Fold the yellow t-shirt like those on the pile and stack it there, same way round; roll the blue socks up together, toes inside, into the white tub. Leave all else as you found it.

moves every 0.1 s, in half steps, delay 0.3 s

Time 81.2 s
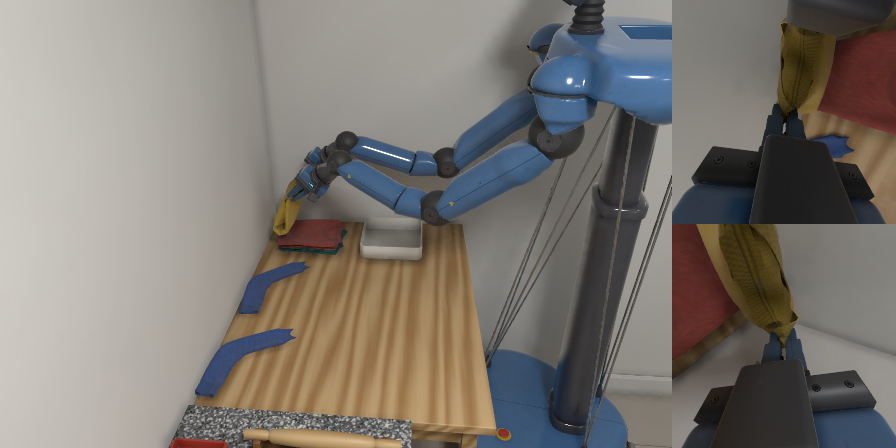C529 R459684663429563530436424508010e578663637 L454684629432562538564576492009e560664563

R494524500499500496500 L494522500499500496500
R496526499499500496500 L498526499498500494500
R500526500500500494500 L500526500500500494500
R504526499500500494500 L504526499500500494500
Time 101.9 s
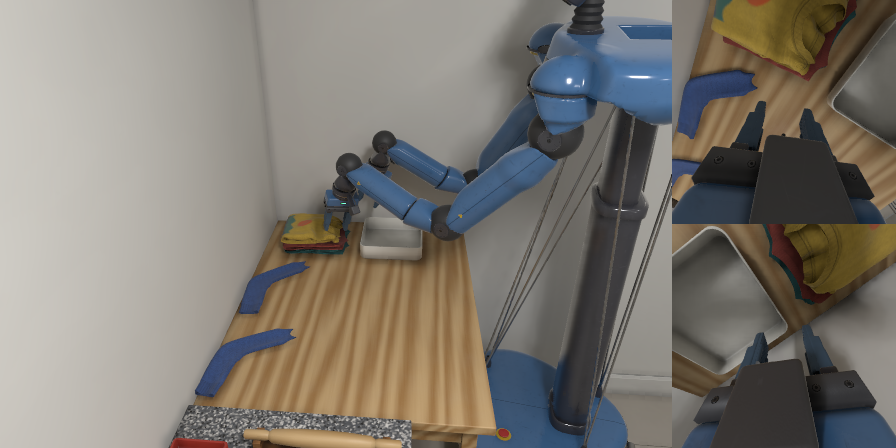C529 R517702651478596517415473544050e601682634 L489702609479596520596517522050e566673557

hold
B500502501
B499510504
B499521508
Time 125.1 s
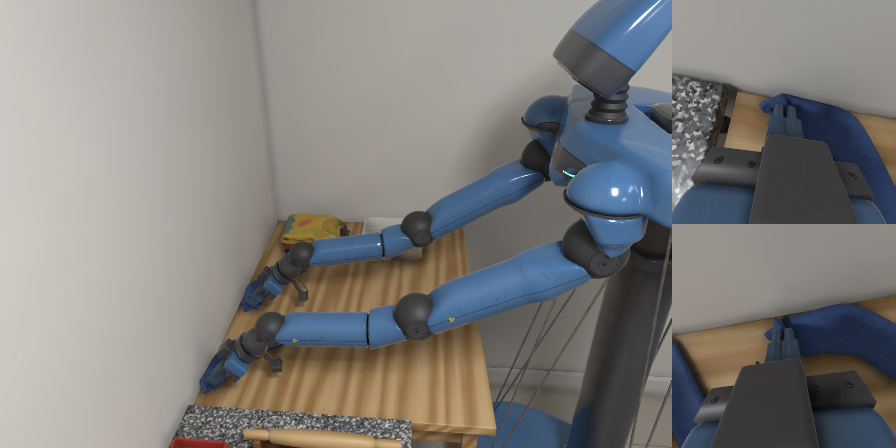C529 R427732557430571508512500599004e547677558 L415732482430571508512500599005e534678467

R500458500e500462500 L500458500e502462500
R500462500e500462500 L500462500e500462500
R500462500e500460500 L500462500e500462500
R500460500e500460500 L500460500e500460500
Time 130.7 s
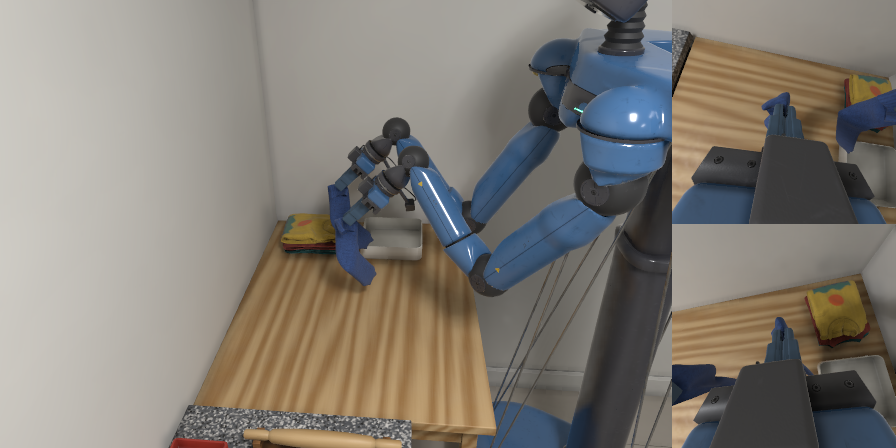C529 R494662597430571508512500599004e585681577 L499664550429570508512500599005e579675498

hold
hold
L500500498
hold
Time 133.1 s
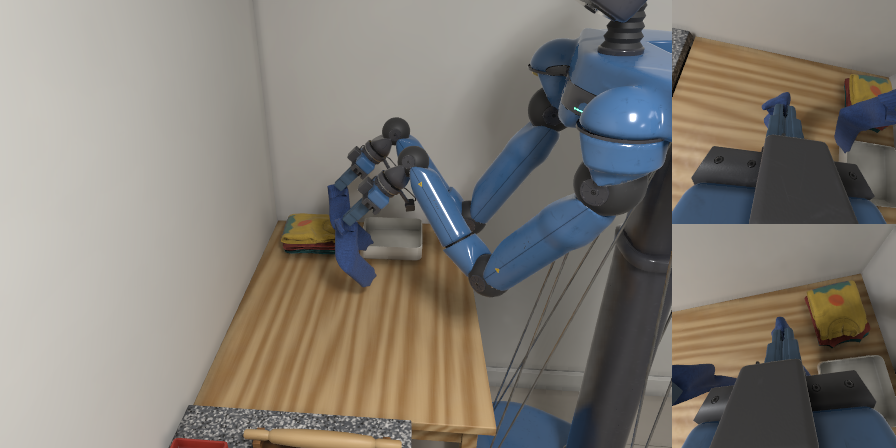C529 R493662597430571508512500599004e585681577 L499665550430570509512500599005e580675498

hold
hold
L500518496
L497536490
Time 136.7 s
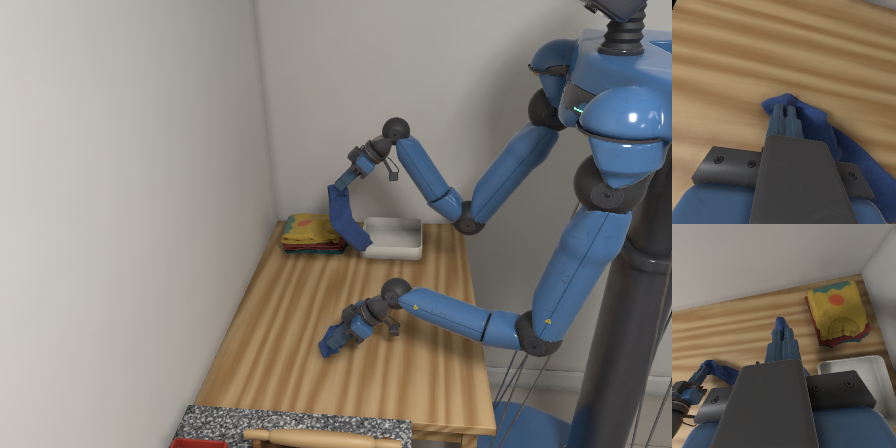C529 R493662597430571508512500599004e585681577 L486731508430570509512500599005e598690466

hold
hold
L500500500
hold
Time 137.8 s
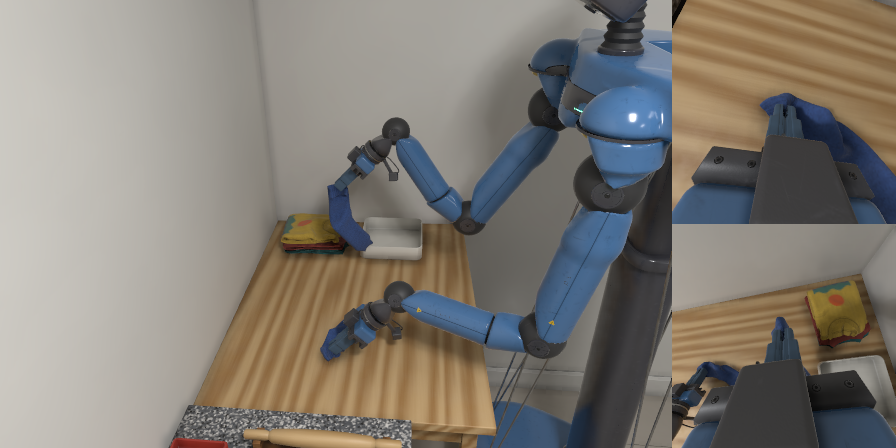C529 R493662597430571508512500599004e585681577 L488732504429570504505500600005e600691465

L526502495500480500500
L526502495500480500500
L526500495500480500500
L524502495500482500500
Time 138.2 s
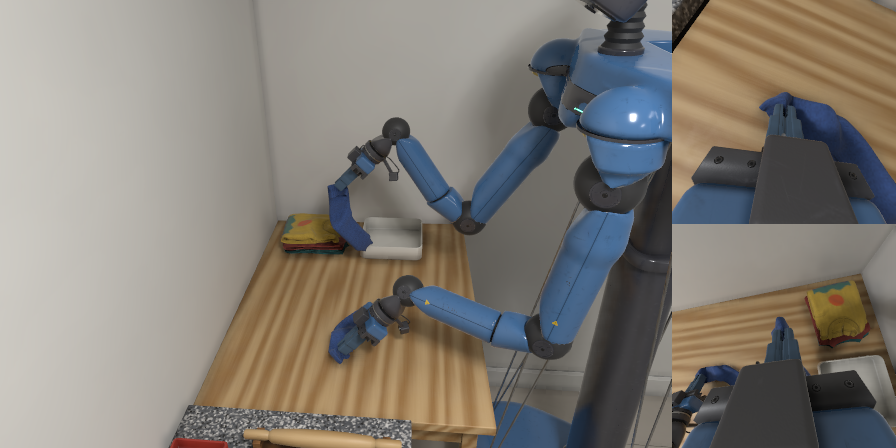C529 R493662597430571508512500599004e585681577 L494731503429570493490500599005e603691464

L514506498500490500500
L504508500500498500505
L502504498
L501502494500500500514
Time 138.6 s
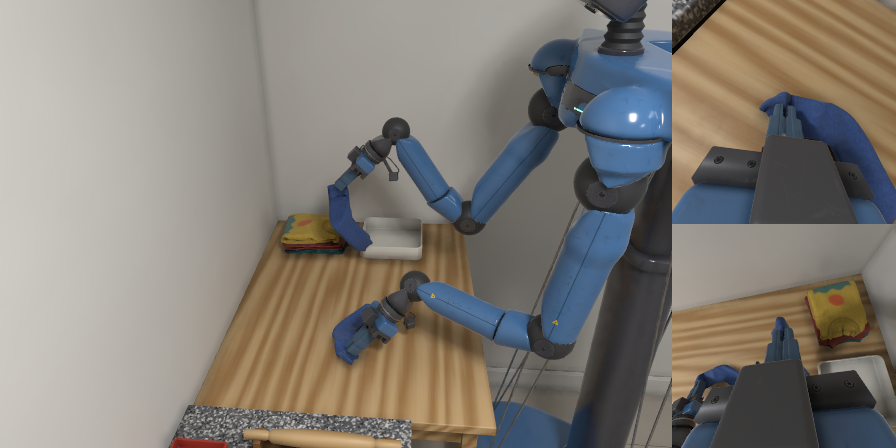C529 R493662597430571508512500599004e585681577 L499732501431570483475499597005e604691464

L501502492
L503500492500500500515
L503500490
L503500490500500500509
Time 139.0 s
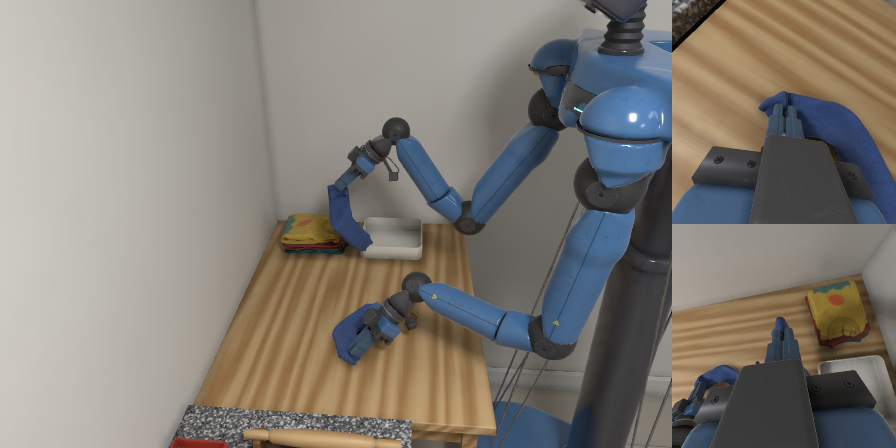C529 R493662597430571508512500599004e585681577 L500733501431570482474499597012e605691464

L503500490
L503500492500500498509
L503500492
L503498490
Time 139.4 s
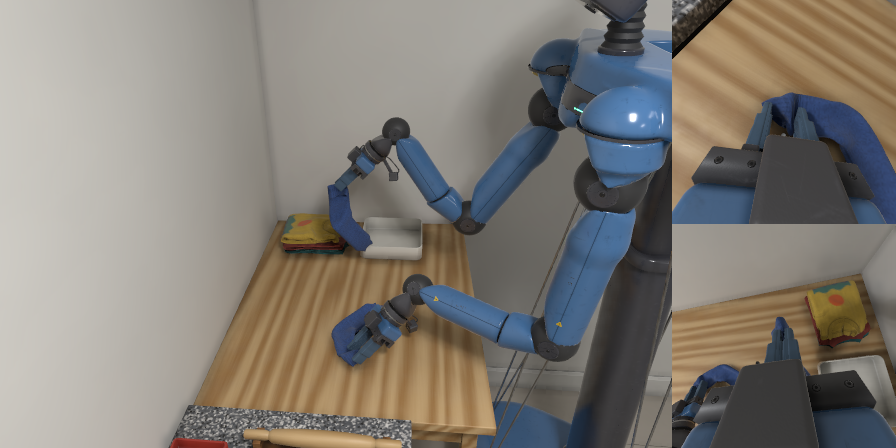C529 R493662597430571508512500599004e585681577 L500733499431570482474499597037e606691463

L505484491
L507472495500500502504
L507468495
L507468495
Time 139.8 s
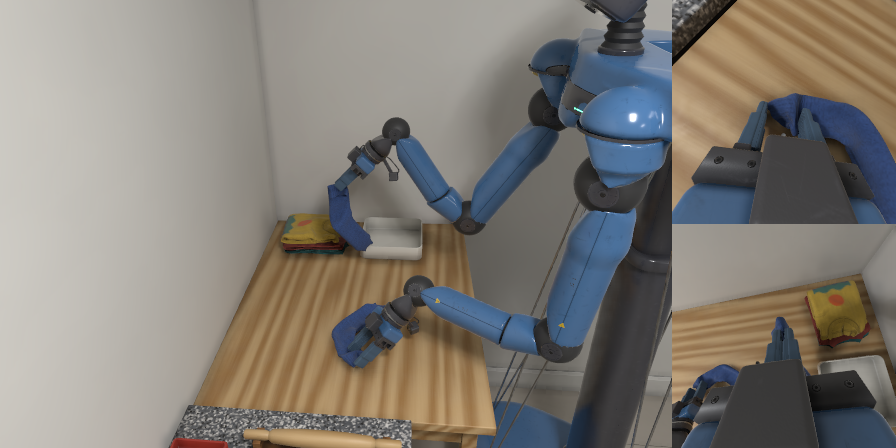C529 R493662597430571508512500599004e585681577 L501733497432571482474500597046e607691462

L504480498
hold
hold
hold
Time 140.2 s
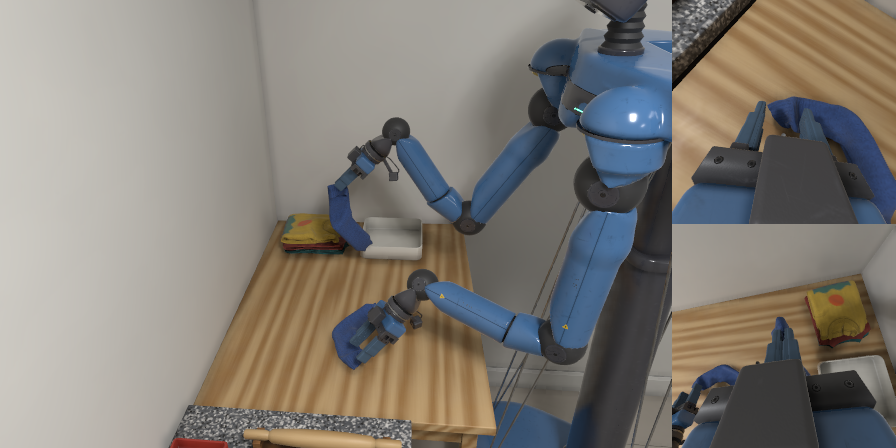C529 R493662597430571508512500599004e585681577 L503726496431570482474499597050e609692461

hold
R510498481500496500500 L499482476498506502503
R518496462500492500500 L496468450498512504505
R519496453500490500500 L495464442499514506500
R519496453500490500500 L494464446499514508508
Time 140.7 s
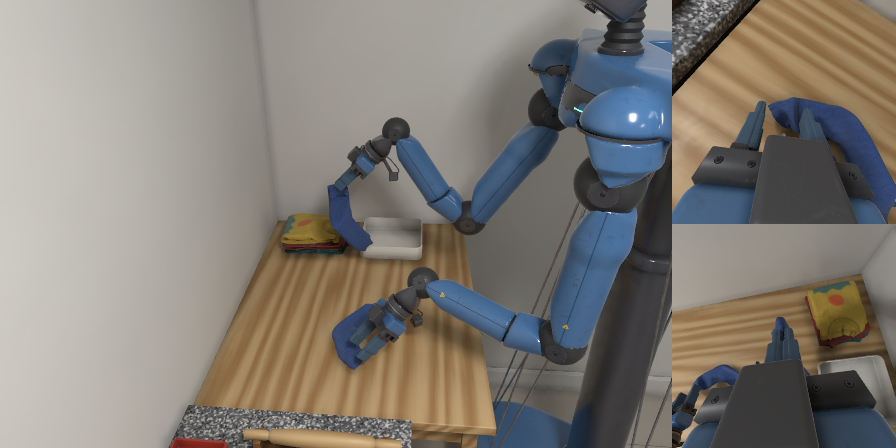C529 R493662597430571508512500599004e585681577 L503725495431570482475499597050e609692461

R519498455500492500500 L492466451499514508500
R517500458500492500500 L491468455497514508500
R517500456500490500500 L489470459497512510500
R517500456500490500500 L490472463499510510505
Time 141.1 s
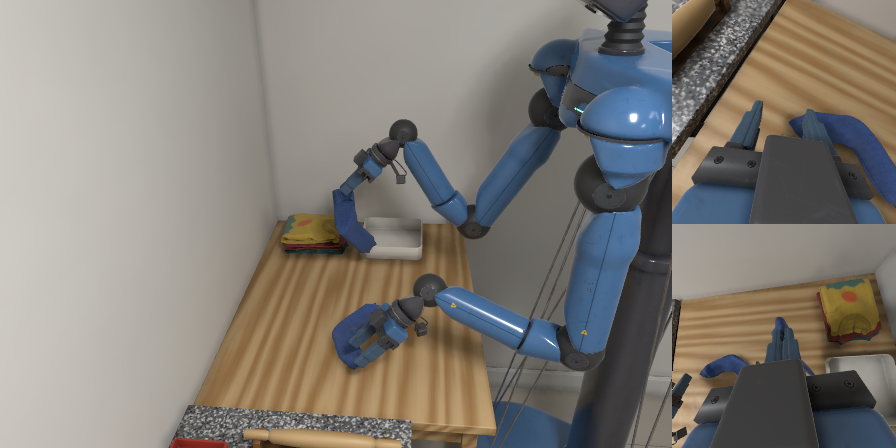C529 R498661586429571503505500600004e587682574 L501717483426566490485499599058e616692457

R515500456500490500500 L488472467499510510500
R515500454500490500500 L488474469499510510500
R515502454500488500500 L485476472499510510500
R513504454498488500500 L483476474499510510503
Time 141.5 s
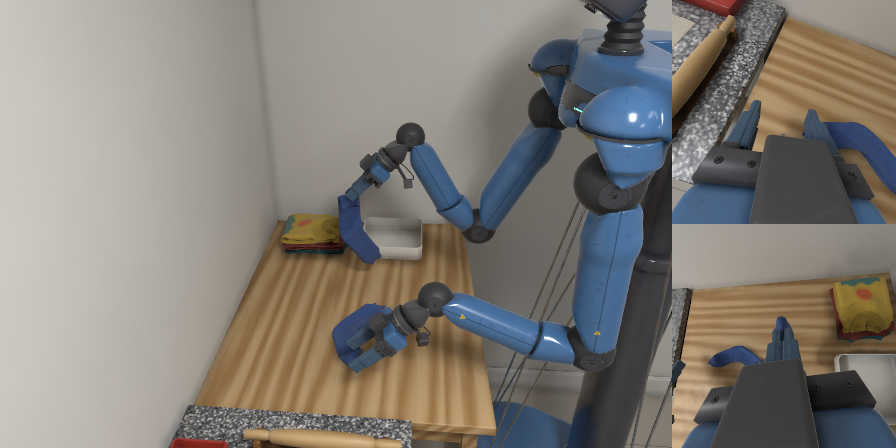C529 R501661577429571499498500600004e590684571 L499710474421561496495500600063e620691456

R513506454498490500500 L481474476501510512500
R513508454500490500500 L479476478501508512500
R513508454500488500500 L478478481499508512500
R513508454500488500500 L478480484499508512505
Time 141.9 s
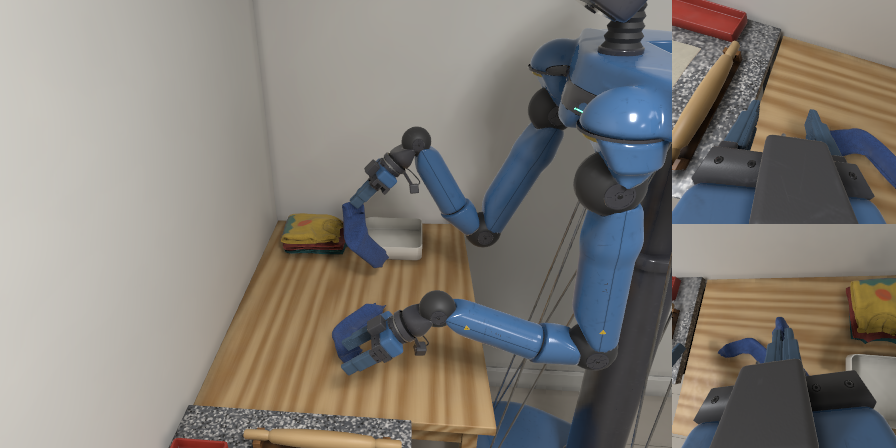C529 R504662566429570492490500599004e592685568 L495705468416554503503500600066e622691457

R512510452500488500500 L477480489502508514500
R511510456500488500500 L477482491501506512500
R505506473 L485488494501504508500
hold
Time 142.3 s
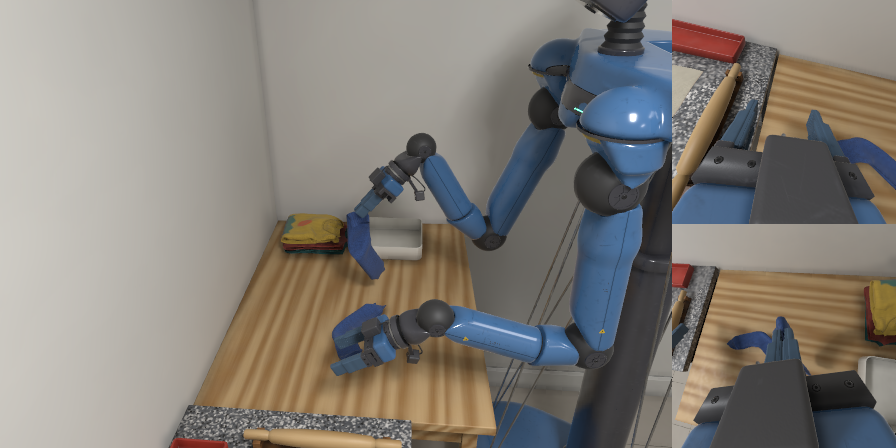C529 R507664556430570487481500598004e596686565 L490700464412546508509500600071e620691458

hold
hold
hold
hold
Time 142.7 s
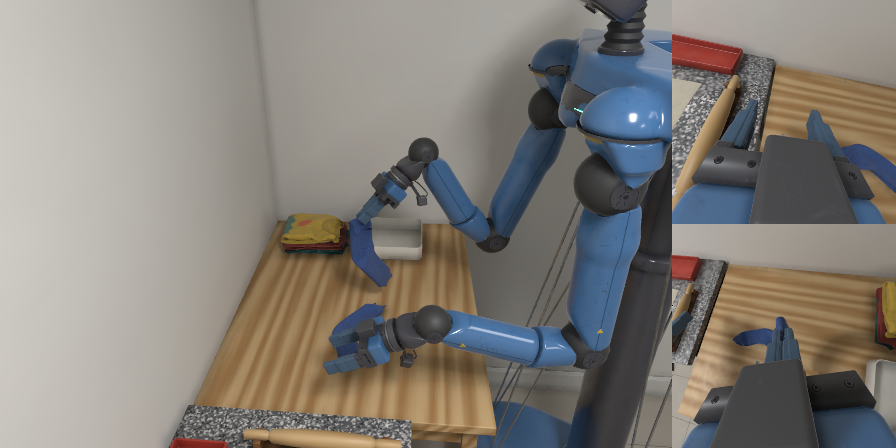C529 R508665551431570484477500597004e598687563 L487698463410542511512500599071e618692458

hold
hold
R500500500
hold
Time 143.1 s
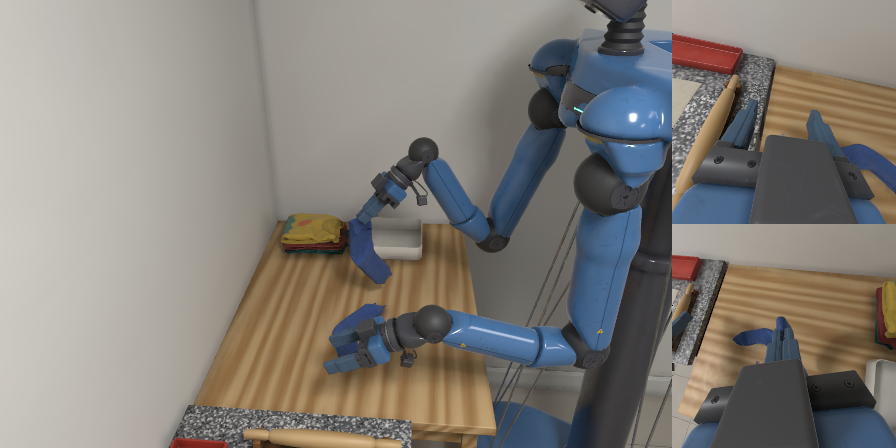C529 R508665551431570484477500597004e598687563 L488698463410542511512500599071e618692458

hold
hold
hold
hold
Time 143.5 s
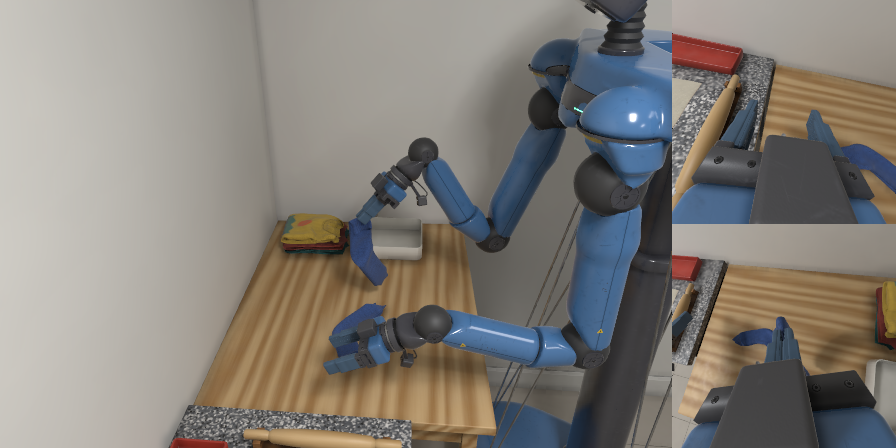C529 R508665551431570484477500597004e598687563 L488698463410542511512500599071e618692458

hold
hold
hold
hold
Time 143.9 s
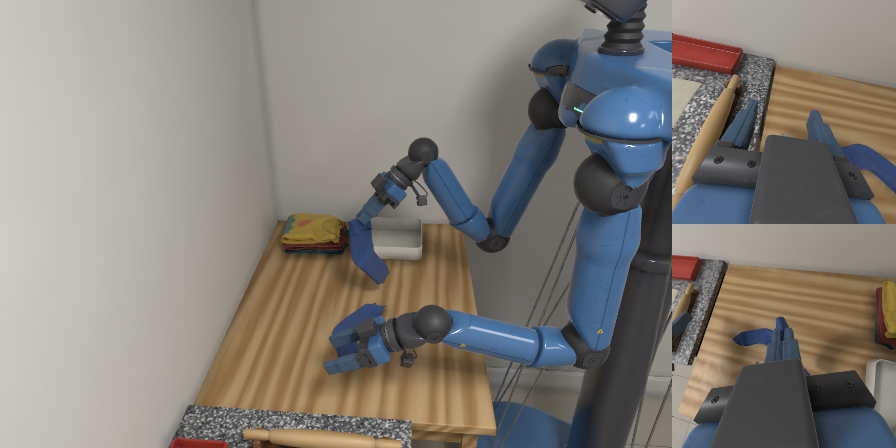C529 R508665551431570484477500597004e598687563 L488698463410542511512500599071e618692458

hold
hold
hold
hold
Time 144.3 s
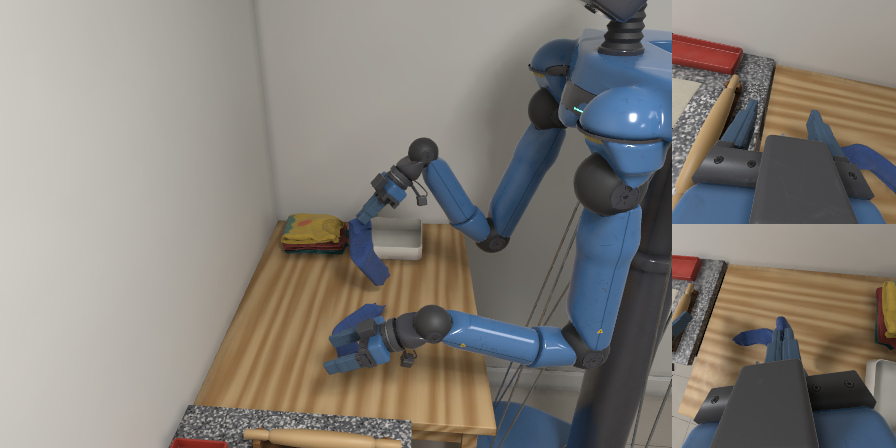C529 R508665551431570484477500597004e598687563 L488698463410542511512500599071e618692458

hold
hold
hold
hold
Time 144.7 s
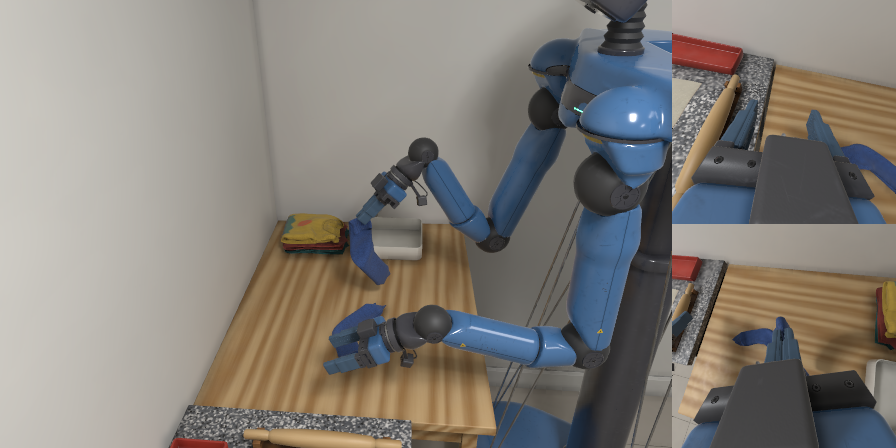C529 R508665551431570484477500597004e598687563 L488698463410542511512500599071e618692458

hold
hold
hold
hold
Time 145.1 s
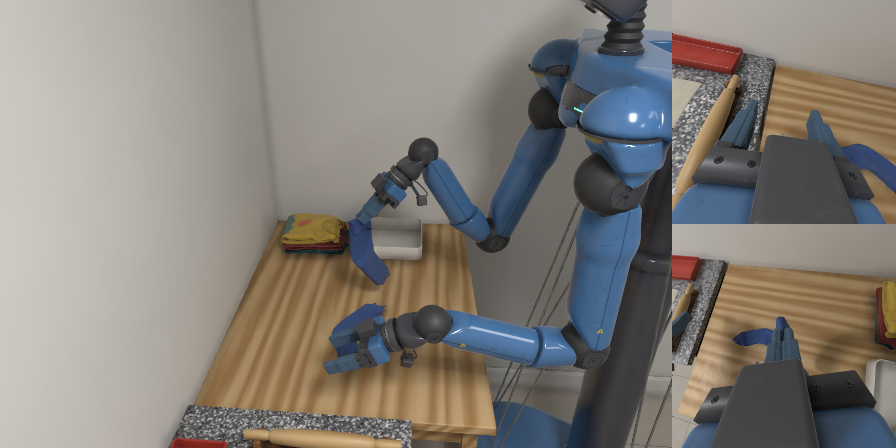C529 R508665551431570484477500597004e598687563 L488698463410542511512500599071e618692458

hold
hold
hold
hold
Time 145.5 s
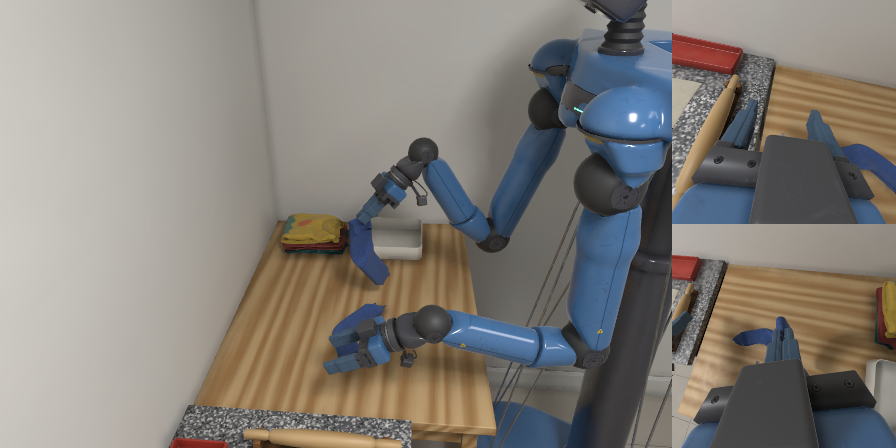C529 R508665551431570484477500597004e598687563 L488698463410542511512500599071e618692458

R501500478500498500500
R505502455500496500500
R504502451500496500500
R501504456500496500500
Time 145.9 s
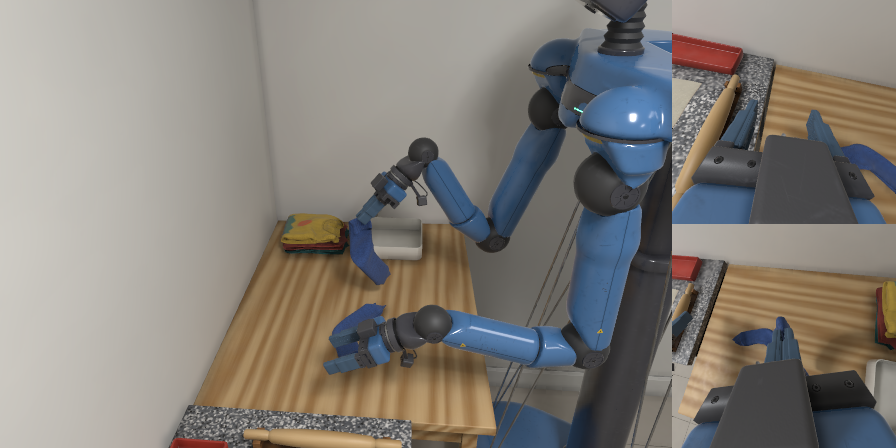C529 R508665551431570484477500597004e598687563 L488698463410542511512500599071e618692458

R500506462500496500500
R496508468
R493514477
R492522481
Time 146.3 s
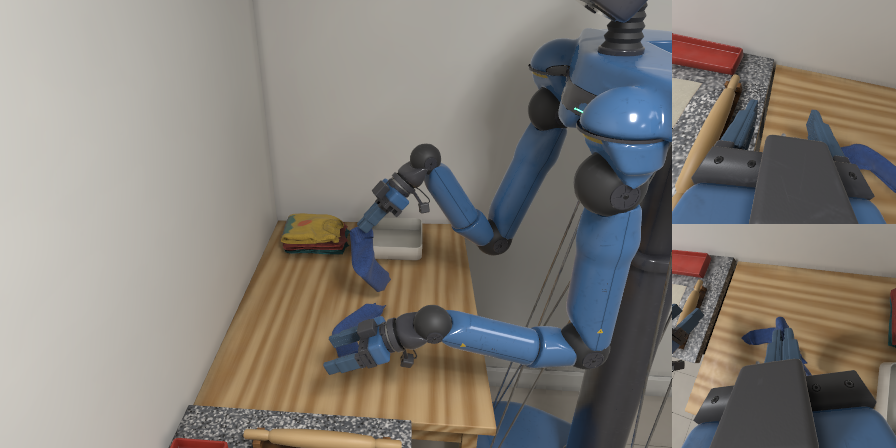C529 R508666540432571482474500597004e598687560 L488698463410542511512500599071e618692458

R490534485
R486542488
R485548490
R485554490
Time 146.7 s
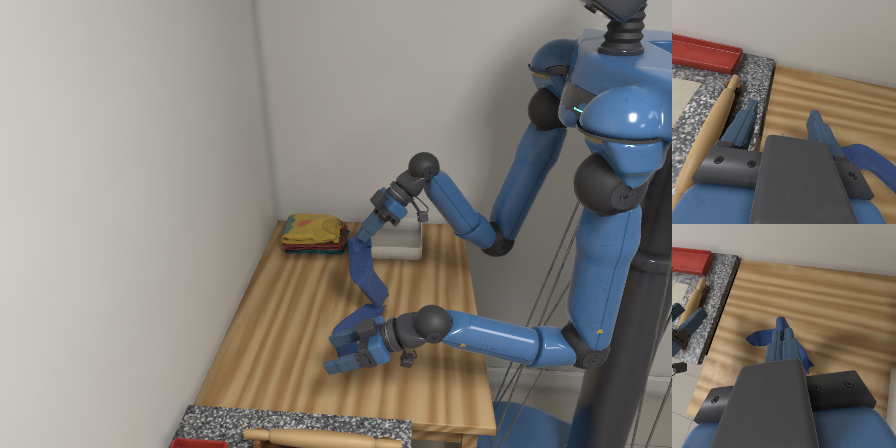C529 R507671535432571482474500597004e599687558 L488698463410542511512500599071e618692458

R484554488
R486552486
R488548483
R488548481
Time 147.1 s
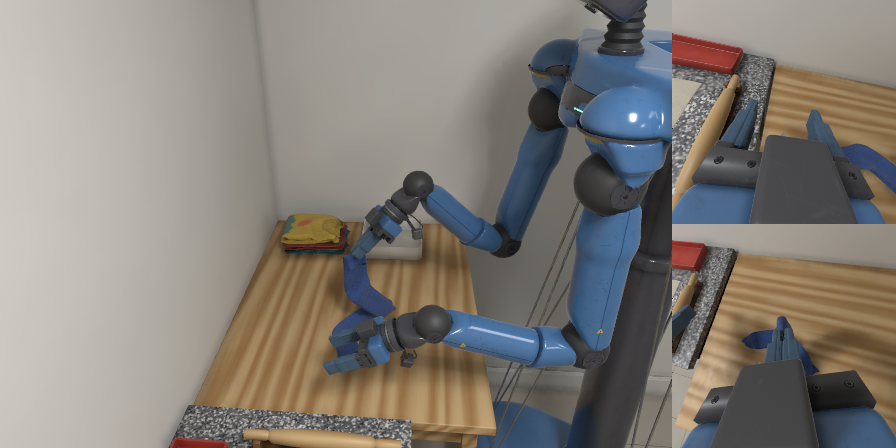C529 R503682533432571482474500597004e604689559 L488698463410542511512500599071e618692458

R487548479
R487548479
R489548477
R489546475
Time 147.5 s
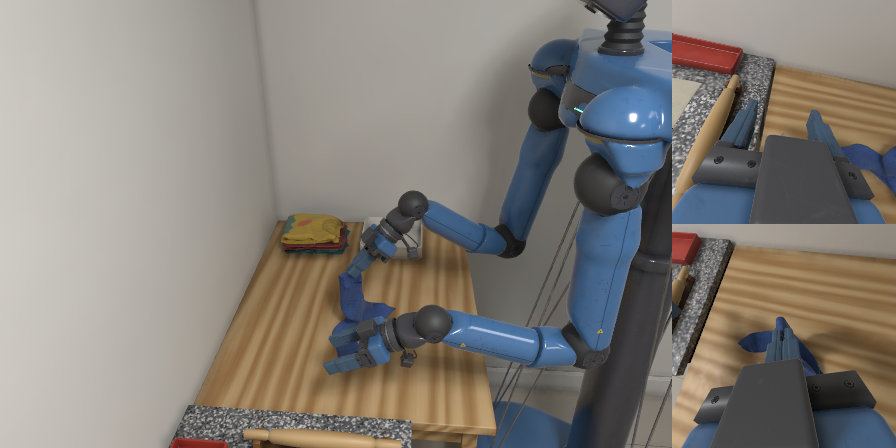C529 R500693529432571482474500597004e607690559 L488698463410542511512500599071e618692458

R489544475
R491542477
R495540474
R497536472
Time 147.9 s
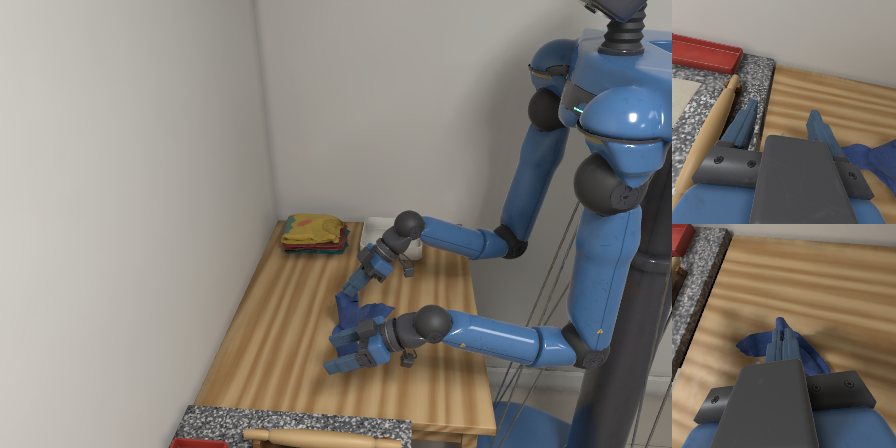C529 R497704523432571482474500597004e609690559 L488698463410542511512500599071e618692458

R499536474
R503534473
R507534471
R507532471
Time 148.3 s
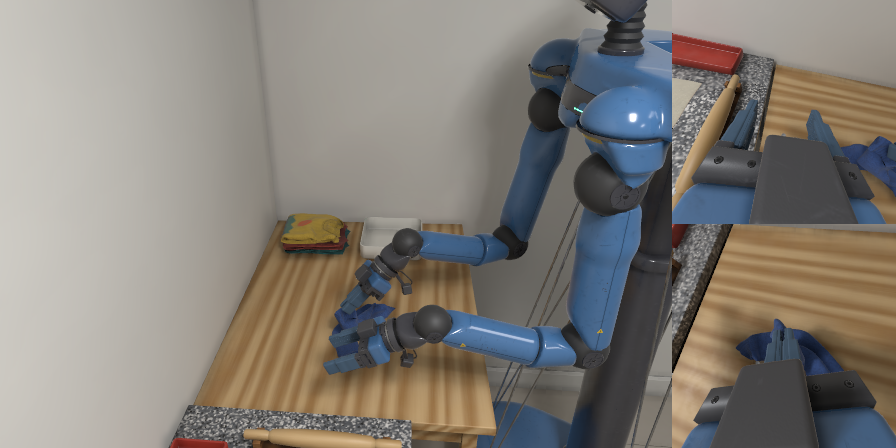C529 R496713518432571482474500597004e608690558 L488698463410542511512500599071e618692458

R505528473
R505526475
R505526477
R505524477
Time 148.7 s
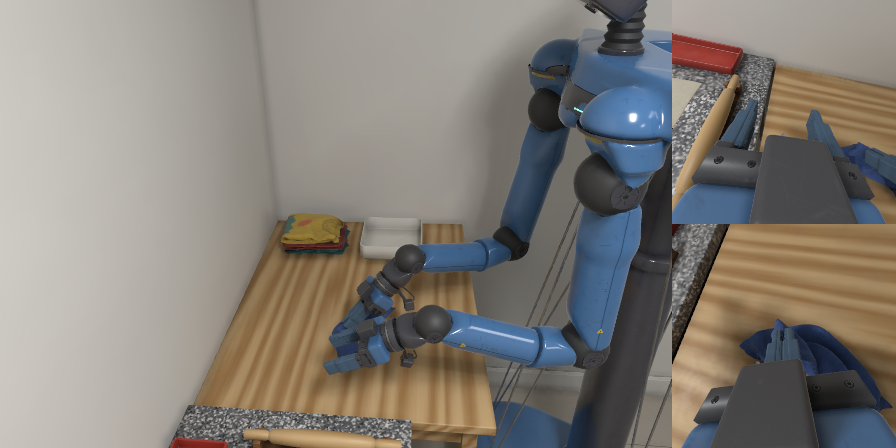C529 R497721511432571482474500597004e609690556 L488698463410542511512500599071e618692458

R508520479
R508518481
R508518481
R506516483
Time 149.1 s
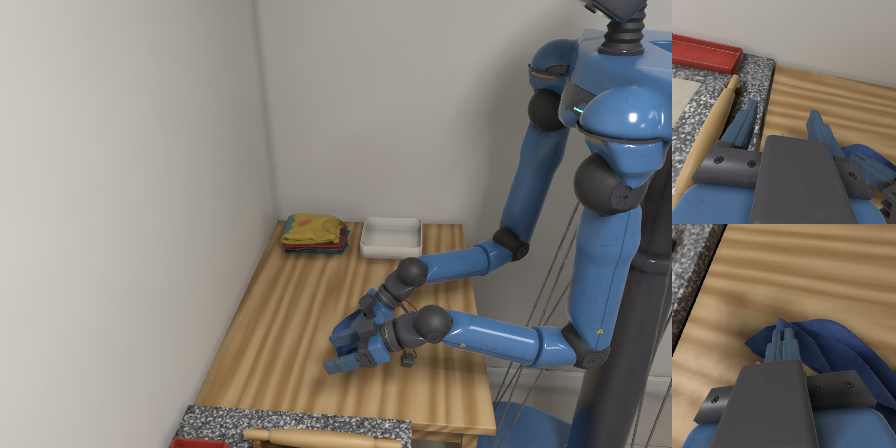C529 R498726506432571482474500597004e608689555 L488698463410542511512500599071e618692458

R503508490
R502502496
hold
hold
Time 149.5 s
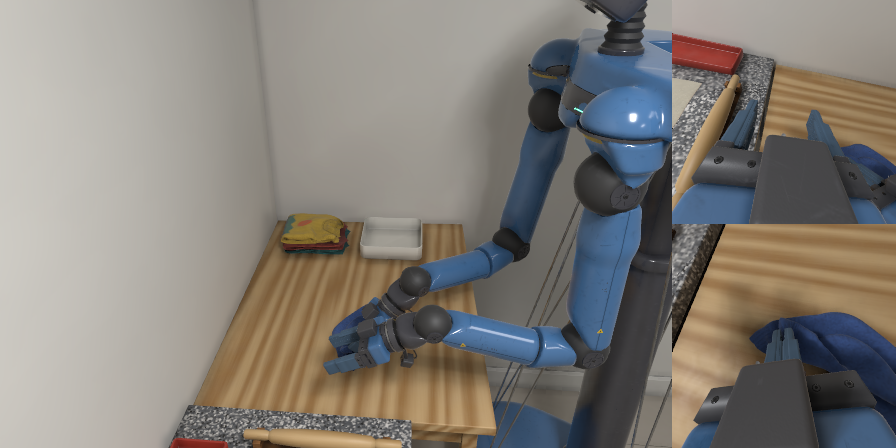C529 R499730502432571482474500597004e608689554 L488698463410542511512500599071e618692458

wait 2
R496502498
R490504497
R488502497
R490504497
R494508499
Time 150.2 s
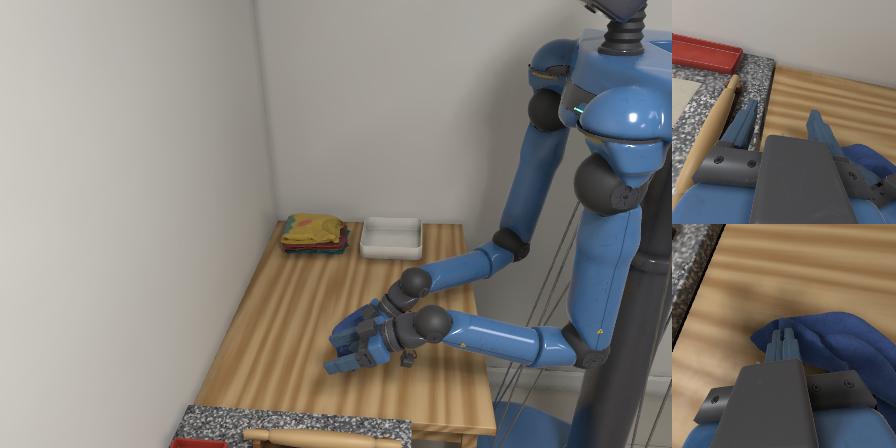C529 R499730502432571482474500597004e608689554 L488698463410542511512500599071e618692458

R498506498500500500510
R502504498500500500506
R502502496500500500515
R503502494
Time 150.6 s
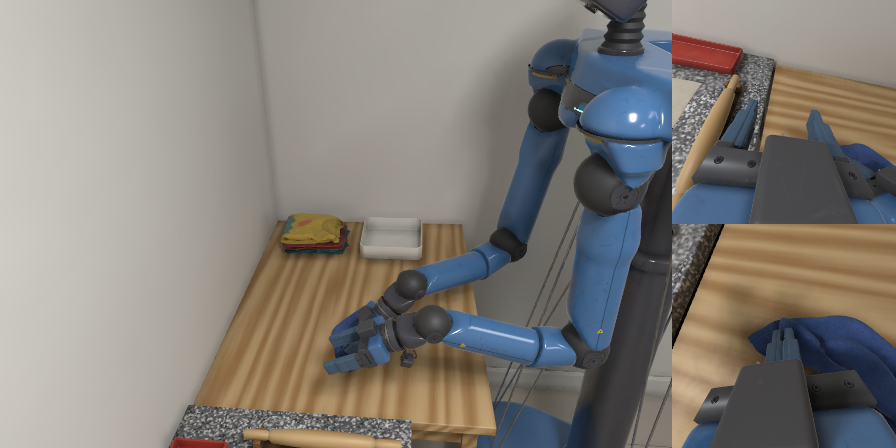C529 R497732501432571482474500597004e606689553 L488698463410542511512500599071e618692458

R503502490500500500525
R503500490
R503500490500500500524
R503500490
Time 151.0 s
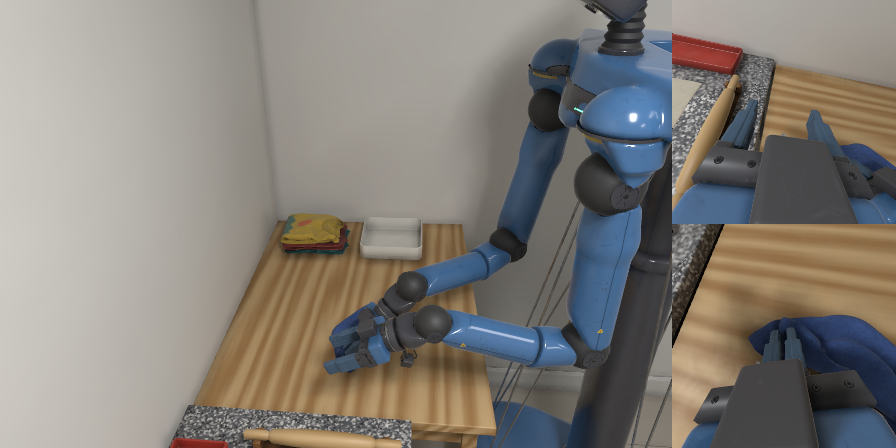C529 R497732501432571482474500597010e606688552 L488698463410542511512500599071e618692458

R503500490500498500510
R503500490
R503498490500500498504
R503486494
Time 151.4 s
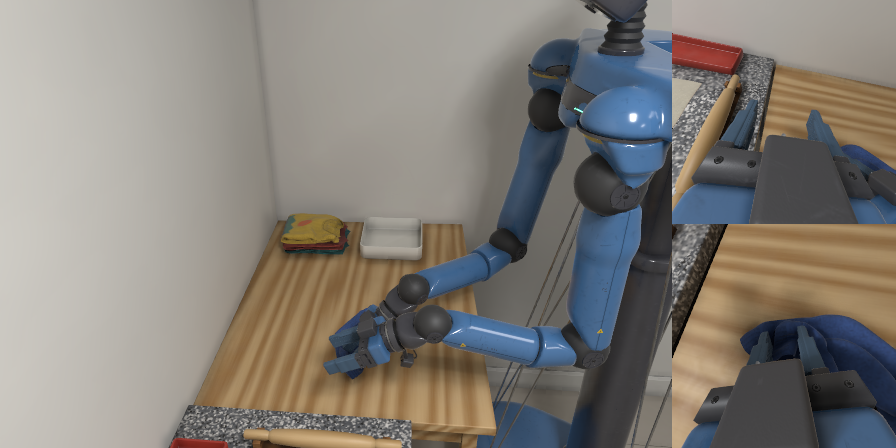C529 R498732498431570482474500597038e605688552 L488698463410542511512500599071e618692458

R504474496502500496504
R504470496501500494500
R502470496501500494500
R502482498502500496500
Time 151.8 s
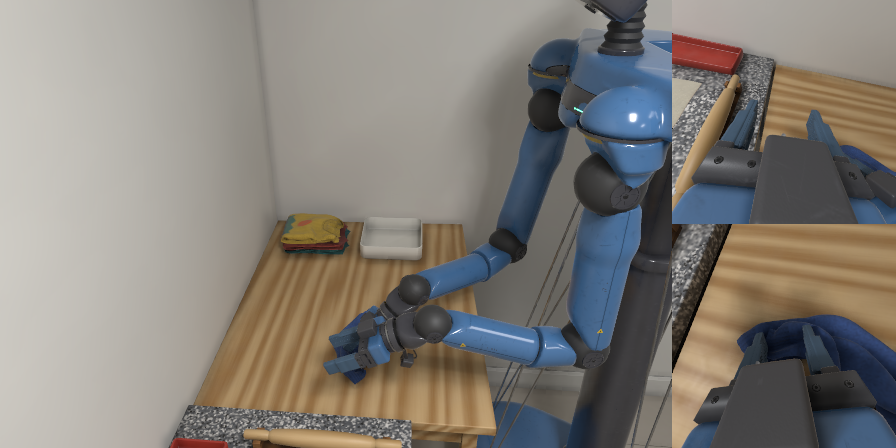C529 R498731496432571481474500596052e605688551 L488698463410542511512500599071e618692458

hold
hold
R500500498501500492503
R500500496502498484504
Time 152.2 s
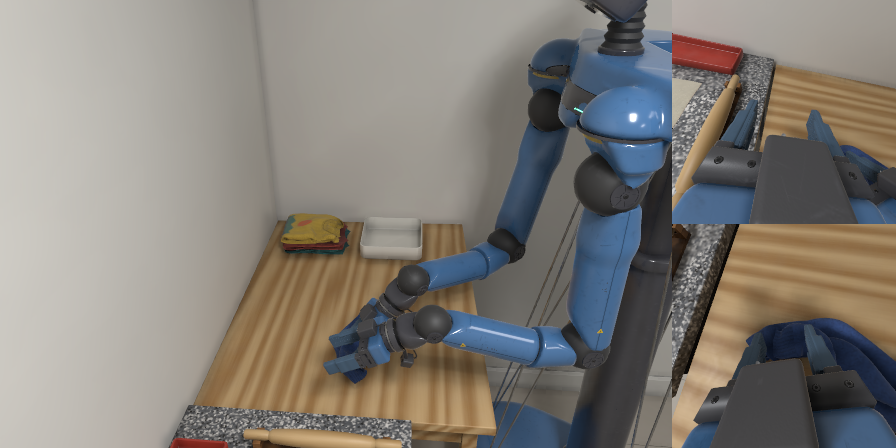C529 R499725495435574482474500596056e604688550 L488698463410542511512500599071e618692458

R500500496504498479500
R502502496503498477506
R504502496503496473500
R504500496505496471500
